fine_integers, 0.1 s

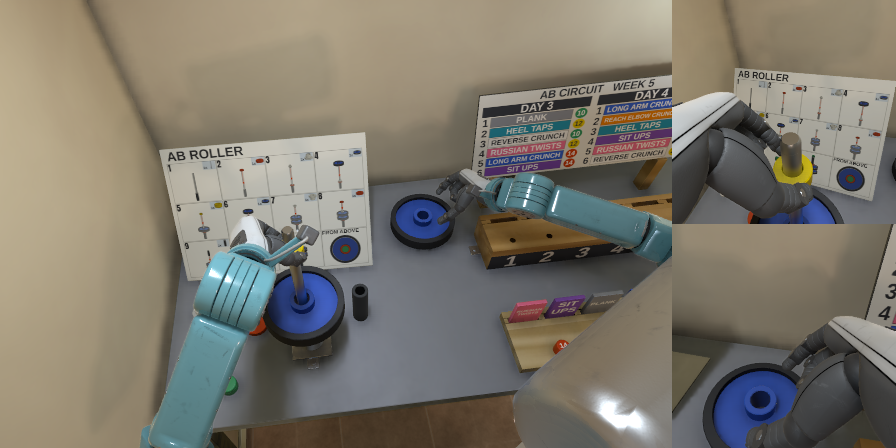R 587 -296 913, 38 47 -80, 77 -63 0, 46, tips 15 5 124, 15 88 125, 6 43 74. L 536 88 1123, 8 -58 -81, -99 -14 0, 19, tips 16 -23 124, 15 -69 125, 7 -45 62. Base. Camera 140 232 1683, 54 -32 -78, -56 -83 -5
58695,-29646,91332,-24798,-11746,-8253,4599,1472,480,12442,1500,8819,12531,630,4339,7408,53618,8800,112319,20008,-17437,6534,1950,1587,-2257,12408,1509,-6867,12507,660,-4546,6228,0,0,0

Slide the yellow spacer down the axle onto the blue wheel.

59387,-31364,89981,-25694,-10472,-8593,4590,1468,491,12444,1505,8814,12530,632,4362,7388,53608,8801,107109,20005,-17435,6531,422,1766,-4069,11995,1777,-5143,12034,663,-4549,6219,2,-11,-2
